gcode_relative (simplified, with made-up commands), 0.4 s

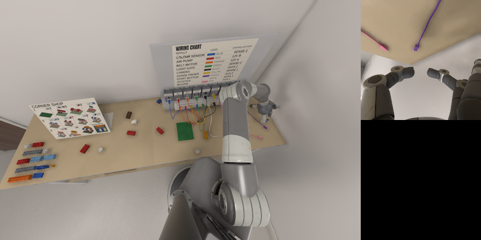R 740 -136 110, 6 -65 -76, 99 -4 11, 28, tips 0 -27 158, 30 125 157, 0 25 160, -30 117 163. Base. Head 33 62. Camera -6 192 924, 39 26 -88, 54 -84 0

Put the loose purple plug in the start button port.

G91 G1 X-1.0 Y-8.6 Z-29.6 A0.0 B0.0 C0.5 S15.9
M100 (thumb) 0.0 6.6 -1.9
M100 (index) 0.0 -4.3 3.6
M100 (middle) 0.0 -9.0 -4.0
M100 (ring) 0.0 -1.0 1.3
